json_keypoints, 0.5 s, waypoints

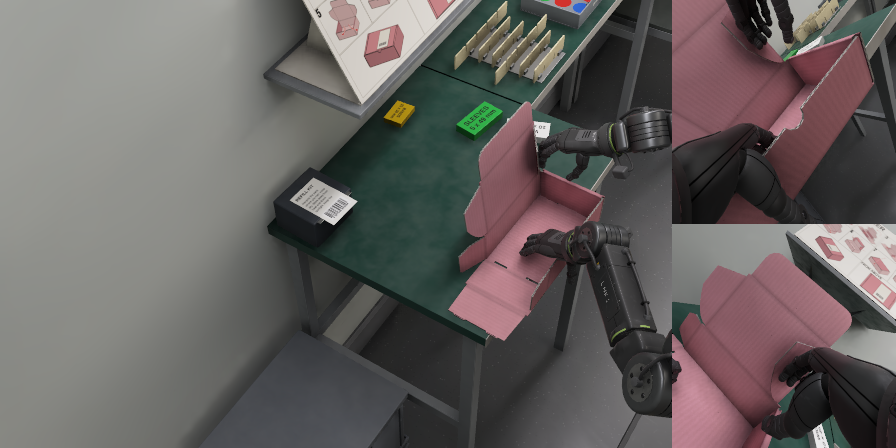R 508 -71 920, 30 8 -95, 94 13 31, 45, tips 12 11 105, 18 67 105, 3 70 105, -11 68 102, -23 70 92. L 440 61 812, 4 -1 -100, -95 30 -4, 81, tips 13 10 103, 18 -89 104, 4 -90 105, -10 -90 102, -24 -88 86. Base. Camera 70 1132 2234, 42 -50 -76, -82 -57 -8
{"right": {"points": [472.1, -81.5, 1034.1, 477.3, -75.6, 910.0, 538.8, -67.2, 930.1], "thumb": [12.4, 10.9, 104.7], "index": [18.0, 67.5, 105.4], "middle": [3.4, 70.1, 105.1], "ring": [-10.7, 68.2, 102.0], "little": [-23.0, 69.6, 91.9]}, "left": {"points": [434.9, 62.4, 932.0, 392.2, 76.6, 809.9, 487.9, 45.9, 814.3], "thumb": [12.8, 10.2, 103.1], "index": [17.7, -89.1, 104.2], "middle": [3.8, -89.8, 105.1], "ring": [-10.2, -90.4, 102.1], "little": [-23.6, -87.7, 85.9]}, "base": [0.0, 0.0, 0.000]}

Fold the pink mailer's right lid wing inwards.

{"right": {"points": [449.3, -133.0, 1048.6, 421.4, -104.2, 931.0, 483.0, -87.5, 938.0], "thumb": [12.4, 11.6, 104.2], "index": [18.1, 67.4, 105.4], "middle": [3.4, 68.2, 105.1], "ring": [-10.7, 67.5, 102.0], "little": [-23.2, 69.2, 91.9]}, "left": {"points": [437.4, 61.4, 922.7, 393.7, 75.5, 802.7, 481.3, 47.4, 802.7], "index": [17.7, -89.1, 104.6], "middle": [4.1, -78.2, 107.3], "ring": [-10.2, -90.3, 102.2], "little": [-23.2, -87.5, 85.6]}, "base": [-0.1, 0.0, 0.000]}
